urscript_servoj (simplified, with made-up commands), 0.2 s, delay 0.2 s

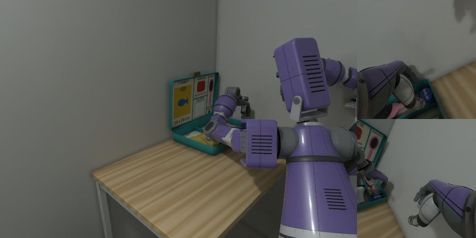R joints 162 27 -83 108 75 -99 83, 524 -33 293, 25 -2 -97, 96 -10 25, 41, tips 15 19 124, 21 75 126, 4 75 125, -13 76 122. L joints 108 29 -37 77 65 -80 0, 686 126 116, 6 -16 -99, -83 54 -14, 50, tips 15 -14 125, 21 -79 126, 4 -79 126, -13 -79 122. Torso joints 245. Base. Camera -707 374 581, 94 12 -33, 12 -99 -2
right: servoj([2.8324, 0.4767, -1.4408, 1.8895, 1.3108, -1.7248, 1.4518])
right: rq_move(145)
right: set_thumb([0.015, 0.019, 0.124])
right: set_index([0.021, 0.075, 0.126])
right: set_middle([0.004, 0.075, 0.125])
right: set_ring([-0.013, 0.076, 0.122])
left: servoj([1.8782, 0.5010, -0.6479, 1.3468, 1.1399, -1.3996, 0.0056])
left: rq_move(124)
left: set_thumb([0.015, -0.014, 0.125])
left: set_index([0.021, -0.079, 0.126])
left: set_middle([0.004, -0.079, 0.126])
left: set_ring([-0.013, -0.079, 0.122])
set_torso([0.245])
set_base([0.000, 0.000, 0.0000])

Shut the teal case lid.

right: servoj([2.8330, 0.4759, -1.4406, 1.8897, 1.3110, -1.7255, 1.4525])
right: set_ring([-0.013, 0.075, 0.121])
left: servoj([1.8706, 0.5230, -0.6424, 1.3948, 1.1176, -1.4015, 0.0548])
left: rq_move(122)
left: set_thumb([0.015, -0.015, 0.125])
left: set_index([0.021, -0.078, 0.126])
left: set_middle([0.004, -0.078, 0.125])
left: set_ring([-0.013, -0.080, 0.122])
